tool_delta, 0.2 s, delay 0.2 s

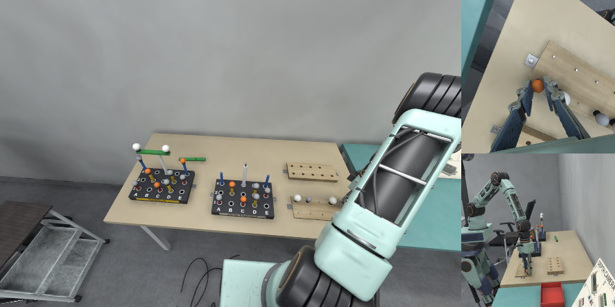R 510 720 371, 0 100 -1, -76 -1 -65, 22. Base. Camera 757, 0 74 67, 100 0 0

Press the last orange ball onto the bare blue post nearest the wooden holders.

R500500484500500500478 B500500500
